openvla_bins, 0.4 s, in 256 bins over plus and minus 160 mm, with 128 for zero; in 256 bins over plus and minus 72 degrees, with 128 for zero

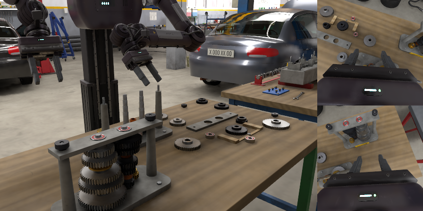R -303 -76 807, 31 92 -23, -85 16 -50, 50. L -23 -92 1057, 57 81 -13, -53 24 -81, 68. Base. Camera 439, -1 -96 -29

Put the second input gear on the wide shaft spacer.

128 128 128 128 128 128 116 192 144 161 129 122 129 157 128 128 128
